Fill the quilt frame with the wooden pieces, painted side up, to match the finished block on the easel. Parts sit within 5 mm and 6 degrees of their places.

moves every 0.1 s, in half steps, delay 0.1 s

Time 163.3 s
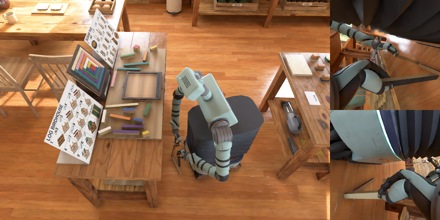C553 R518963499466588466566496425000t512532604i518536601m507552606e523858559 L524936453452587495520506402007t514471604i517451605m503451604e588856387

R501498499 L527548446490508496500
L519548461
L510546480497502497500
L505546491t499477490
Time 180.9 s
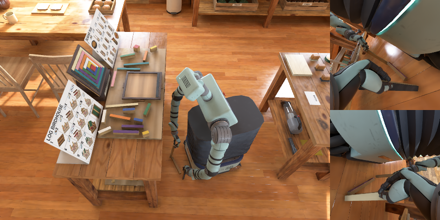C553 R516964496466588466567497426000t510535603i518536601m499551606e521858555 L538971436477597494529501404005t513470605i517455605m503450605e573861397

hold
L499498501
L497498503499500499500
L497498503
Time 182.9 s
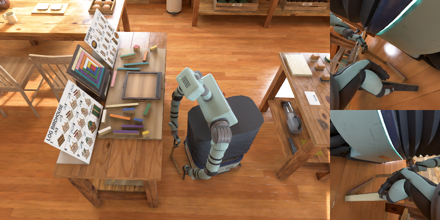C553 R516964496466588466567497426000t509534604i518535601m499551606e521858555 L538972437478597493529500404023t513478604i517445605m503442606e572861397

hold
hold
hold
Li501499500
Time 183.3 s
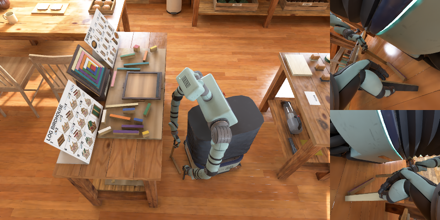C553 R516964496466588466567497426000t509534604i518535601m499551606e521858555 L538972437478597493529500404026t513480604i517442605m503441606e572861397

Rt498517492
L500488500
L500476500
L500478500501498496500
L496486499504498490500
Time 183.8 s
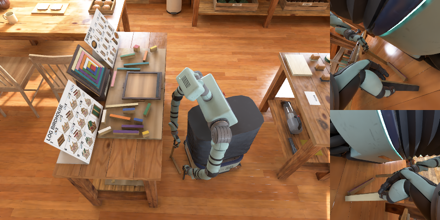C553 R516964496466588466567497426000t509534603i518535601m499551606e521858555 L538970437478597493529500404027t513480604i518441605m503441606e573860394

L493492499504498487500
L494494497505496486500
L494496497505498486500
L494496497504498487500
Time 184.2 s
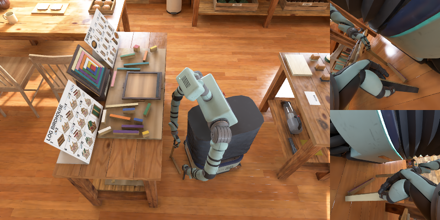C553 R516964496466588466567497426000t509534603i518535601m499551606e521858555 L537968437487599495532500405027t513480604i518441605m503441606e567858391

L497494497502498491500
hold
L500496500
hold
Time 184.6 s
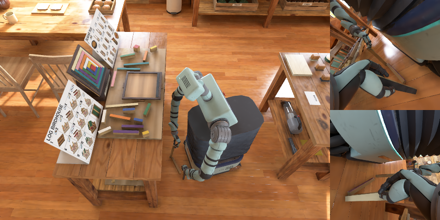C553 R516964496466588466567497426000t509534603i518535601m499551606e521858555 L536968436493600497533499405027t513480604i518441605m503441606e562857391

hold
L501498501500492500500
L501500501500482500500
L500502500500478500500
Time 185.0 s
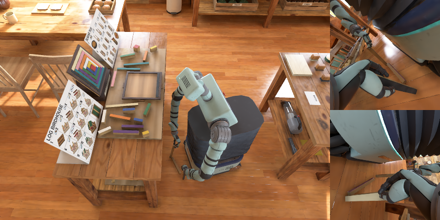C553 R516964496466588466567497426000t509534603i518535601m499551606e521858555 L536968436494600497535499406027t513480604i518441605m503441606e563857391

L501502499500478500500
L501500499500476500500
L501500499499476501500
L501502499499476501500
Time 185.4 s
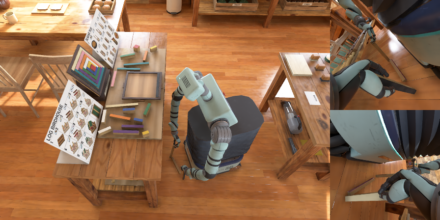C553 R516964496466588466567497426000t509534603i518535601m499551606e521858555 L536969436495600496551499414027t513480604i518441605m503441606e570859393

L500502500500476500500
L500500500500484500500
L501498501499494501500
hold
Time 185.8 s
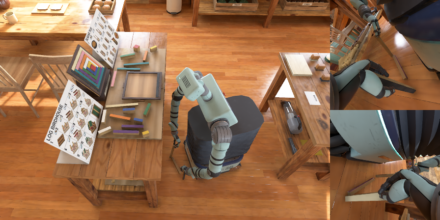C553 R516964496466588466567497426000t509534603i518535601m499551606e521858555 L536970436496600495564499423027t513480604i518441605m503441606e577861396

L500496500
Lt500499500m500502499
Lt500496500i500504500m500506499
Rt498518491m505482490 Lm500505500
Lt500496500m500504500
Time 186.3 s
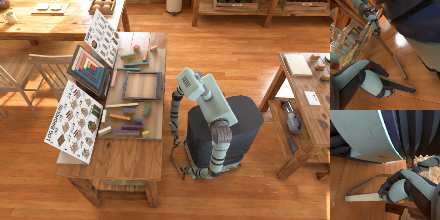C553 R516964496466588466567497426000t509534603i518535601m499551606e521858555 L536970436496600495564499423025t513479604i518441605m503443605e578861396

Lt500496500i500504500m500504500
Rt500520491m499484492 Lm500505500
Lt500497500i500504500m500505500
Rt506520492i500499500 Lt500496500i500504500m500505500
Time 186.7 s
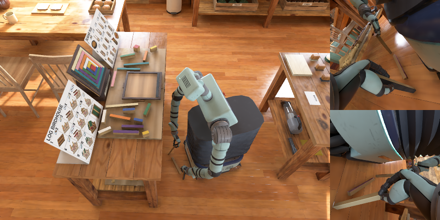C553 R516964496466588466567497426000t504533603i517532599m507552606e521858555 L536970436496600495564499423015t513475604i518446605m503448605e578861396

Lt500496500i500504500m500505500
Rt507520492m499483491 Lt500501500i500504500m501500500
Lt500498499i499500500m500501499
Lt500493498i499502499m500502499
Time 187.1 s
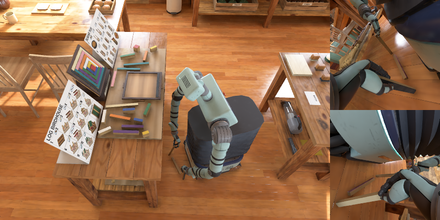C553 R516964496466588466567497426000t506533603i517531599m504553606e521858555 L536970436495600495564499423011t513474605i518450605m503452606e578861396

Lt501491498m500503499
Rt504518492m504482490 Li500503499
Li500504499
hold
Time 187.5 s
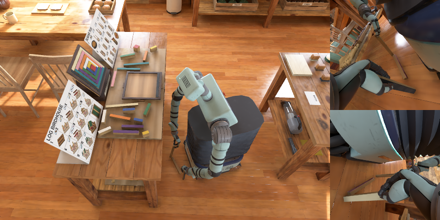C553 R516964496466588466567497426000t508535603i517532600m500553606e521858555 L536970436496600495564499423009t513472604i517449605m503451606e578861396

Lt500494498
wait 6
Rt502517492
hold
hold
L500500500
